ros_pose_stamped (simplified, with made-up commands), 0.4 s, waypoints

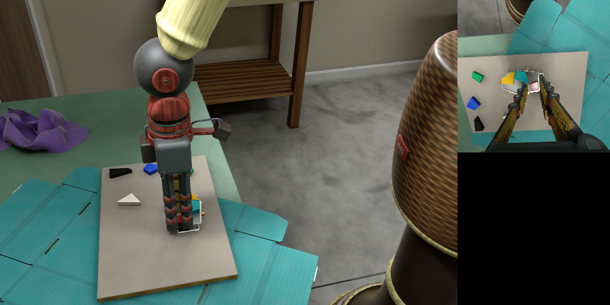R 624 144 44, 0 1 -100, -24 97 1, 27. Camera 516 671 584, 3 -79 -61, -100 -4 0
pose: {position: {x: 0.6237, y: 0.1440, z: 0.0436}, orientation: {x: 0.121, y: -0.993, z: -0.005, w: 0.000}}
gripper: {position: 0.0274}

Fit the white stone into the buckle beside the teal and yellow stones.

pose: {position: {x: 0.6324, y: 0.1393, z: 0.0574}, orientation: {x: 0.112, y: -0.994, z: -0.004, w: 0.001}}
